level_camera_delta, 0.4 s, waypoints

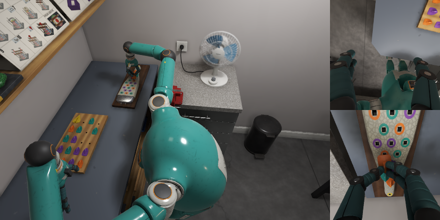R -244 903 1220, 1 99 11, -99 -1 13, 1, tips 0 -9 145, 12 9 147, -12 9 146. L -353 719 298, 0 100 0, -2 0 100, 126, tips 0 75 145, 12 -74 147, -12 -74 147. Base. Camera 1002, -1 73 69, 100 2 0

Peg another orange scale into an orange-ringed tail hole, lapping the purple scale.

R500510500500505500499t500506497i500495498m500496498 L501500500500500500500 B500500500
